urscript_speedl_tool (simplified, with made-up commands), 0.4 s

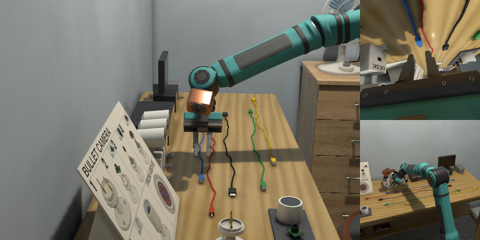R 67 550 1388, -4 75 -66, 100 0 -6, 24. Base. Camera 617, 0 31 95, 100 -1 0

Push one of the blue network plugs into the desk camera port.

speedl(in_tool([0.008, -0.001, 0.111, 0.00, 0.00, 0.00]), a=5)
rq_move(209)
set_base([0.000, 0.000, 0.000])
